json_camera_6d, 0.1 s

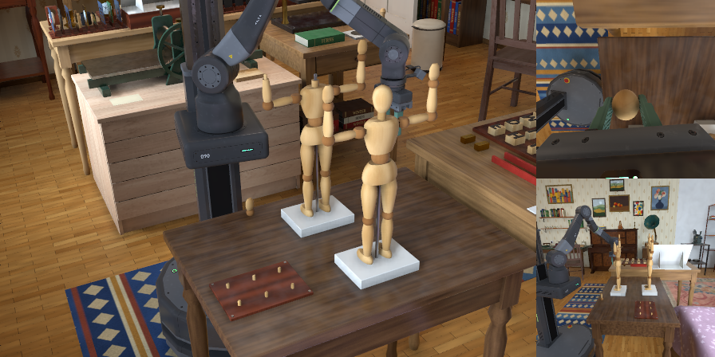R 345 -140 1780, 5 88 46, 48 38 -79, 41. Base. Camera 1638, -5 -88 -46
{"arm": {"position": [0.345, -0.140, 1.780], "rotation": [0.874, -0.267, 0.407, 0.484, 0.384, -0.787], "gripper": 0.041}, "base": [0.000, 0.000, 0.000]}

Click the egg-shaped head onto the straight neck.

{"arm": {"position": [0.313, -0.185, 1.757], "rotation": [0.874, -0.263, 0.409, 0.484, 0.388, -0.784], "gripper": 0.036}, "base": [0.000, 0.000, 0.000]}
